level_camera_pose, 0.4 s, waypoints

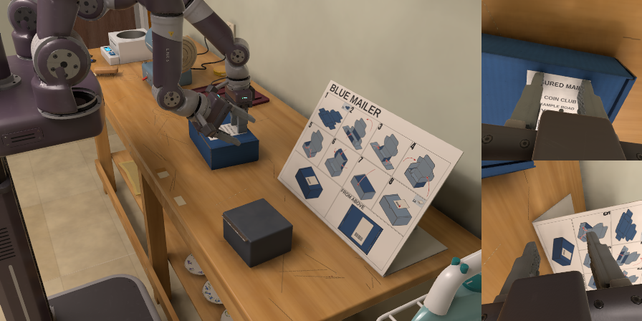R 5 560 1079, 76 57 31, 53 -82 21, 60. L -4 642 1265, 1 100 1, 37 0 -93, 44. Base. Camera 724, 0 52 86, 100 0 0
R501640520576557531553418521060 L499660566501600501537500407044 B500500500

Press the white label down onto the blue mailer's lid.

L490660563501600500537500407044
